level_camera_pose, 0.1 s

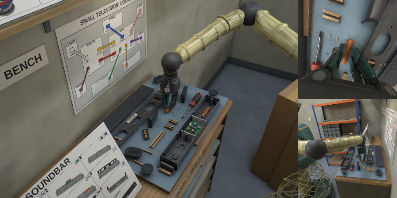R 94 840 1019, 1 100 -1, -85 1 53, 26. Base. Camera 897, 0 62 78, 100 1 0
R523710505501600499415501553026 B500500500

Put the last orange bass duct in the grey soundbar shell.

R524712505501600499415501553026
